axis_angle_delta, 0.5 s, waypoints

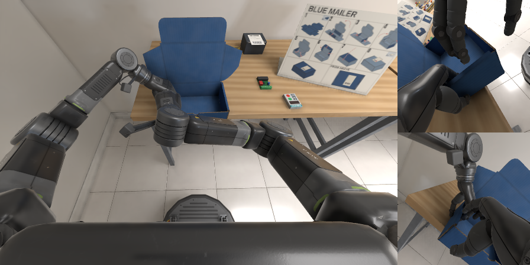R 428 118 954, 36 9 -93, 90 23 38, 76, tips 14 1 124, 21 92 125, 4 93 125, -13 93 122, -27 93 108. L 529 142 886, 0 0 -100, -3 100 0, 5, tips 15 -40 123, 21 -60 125, 4 -60 125, -12 -62 121, -28 -59 109. Base. Head 0 55. Camera 89 2 1355, 53 0 -85, 0 -100 0

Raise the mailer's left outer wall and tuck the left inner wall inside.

right position: 0.5 -0.4 -1.6; rotation: -0.03 0.04 1.00 2.0; thumb: 0.0 0.0 0.0; index: 0.0 0.0 0.0; middle: 0.0 0.0 0.0; ring: 0.0 0.0 0.0; little: 0.0 0.2 -0.1
left position: 0.0 0.0 0.0; gripper: 0.0; thumb: 0.0 -0.9 -0.4; index: 0.0 0.7 -0.2; middle: 0.0 0.4 -0.2; ring: 0.0 0.0 -0.1; little: 0.0 0.1 0.0
base: 0.0 0.0 0.0
